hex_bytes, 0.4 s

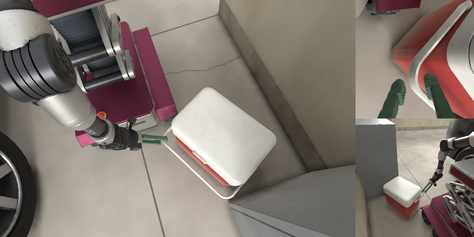R -141 834 213, 55 82 14, 80 -57 21, 29. Camera 1076, -7 93 35, 100 8 0

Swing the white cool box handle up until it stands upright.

7FB7E89C8800800800B3C
